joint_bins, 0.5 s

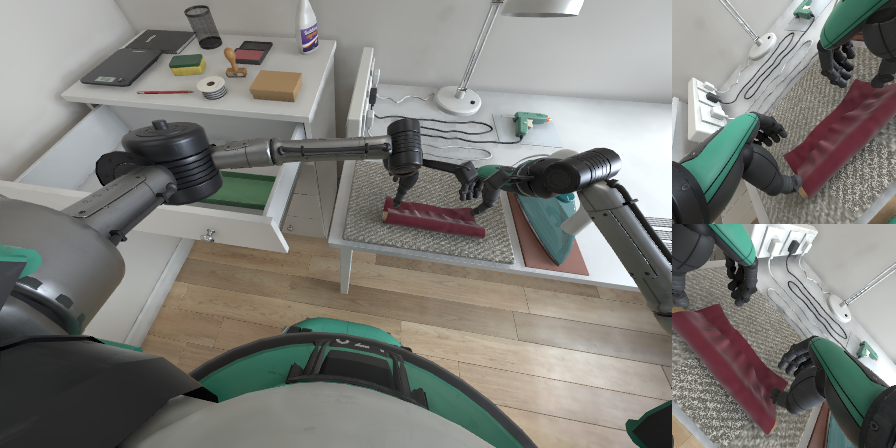R joints 18 47 -17 114 44 -72 14, 483 -246 78, -10 1 -100, 96 28 -9, 31, tips 15 24 124, 21 70 125, 4 70 125, -12 71 121, -27 72 109. L joints 74 16 -86 95 40 -74 66, 487 -81 85, -10 1 -99, -96 27 10, 63, tips 15 -8 124, 21 -86 125, 4 -86 125, -13 -86 122, -28 -88 109. Torso joints 240. Base. Camera 126 12 534, 48 10 -87, 17 -99 -2

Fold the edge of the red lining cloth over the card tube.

44 121 149 188 42 189 172 84 128 128 128 128 128 128 128 128 128 128 128 128 128 128 128 130 186 128 215 111 108 148 166 128 128 128 128 128 128 128 128 128 128 128 128 128 128 128 128 128 128 128
